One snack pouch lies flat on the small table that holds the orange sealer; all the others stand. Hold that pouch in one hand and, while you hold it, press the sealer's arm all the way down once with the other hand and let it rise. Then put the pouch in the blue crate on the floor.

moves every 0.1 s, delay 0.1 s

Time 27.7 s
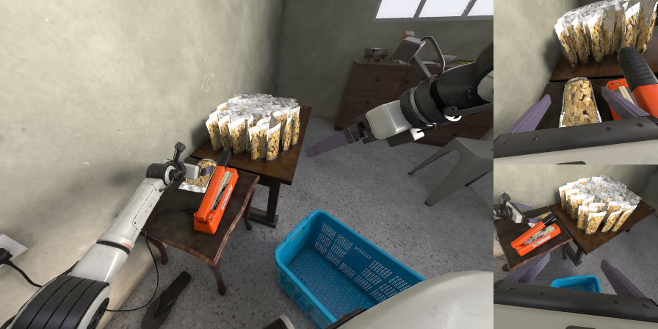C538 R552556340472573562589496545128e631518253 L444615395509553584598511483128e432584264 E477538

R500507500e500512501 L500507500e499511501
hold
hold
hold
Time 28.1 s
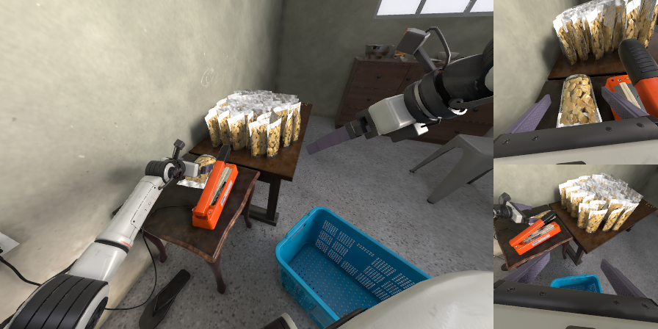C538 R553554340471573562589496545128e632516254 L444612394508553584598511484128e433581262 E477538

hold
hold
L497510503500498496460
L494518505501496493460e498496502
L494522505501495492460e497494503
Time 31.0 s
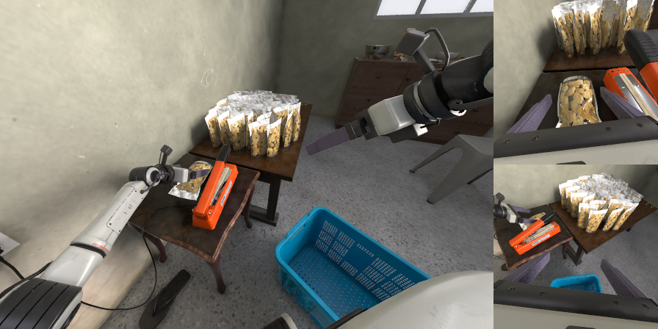C538 R553554340472573562589496545128e632516254 L440618390518556581598500478128e424580260 E477538

hold
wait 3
L499510502500501501500
L499520504501503502500
L500522504501503502500
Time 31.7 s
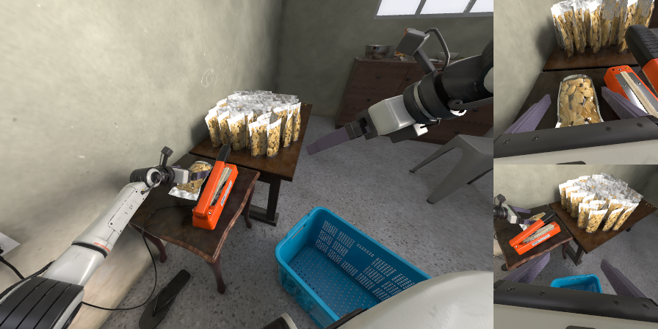C538 R553554340472573562589496545128e632516254 L439621391519556581597501477128e424580261 E477538

L499519504
L500516505
L500513504
L501507502
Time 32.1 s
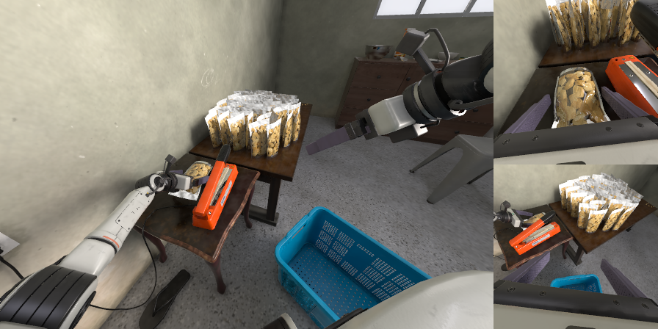C538 R553554340472573562589496545128e632516254 L439629392520556581597502475128e429578264 E477538

L500502500
hold
L499501500500500500474
hold
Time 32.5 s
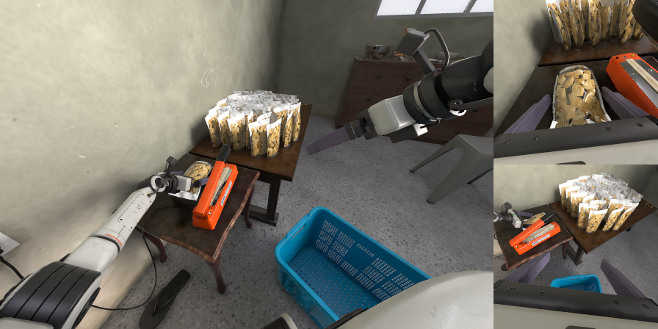C538 R553554340472573562589496545128e632516254 L439631393519556581597503475128e431577265 E477538

hold
L500500500
hold
hold
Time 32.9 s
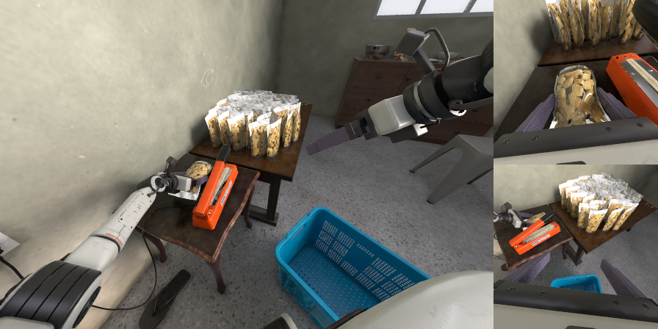C538 R553554340471573562589496545128e632516254 L439631393520556581597502475102e431576265 E477538

L500500500500500500490
L500501500500500500490
L500501500500500500490
L500500500500500500490
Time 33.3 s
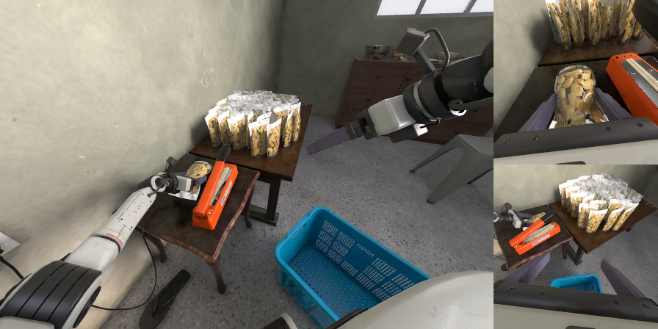C538 R553554340471573562589496545128e632516254 L440631393520556581597502475085e431576265 E477538

L500500500500500500490
L500501500500500500490
L500501500500500500492
hold
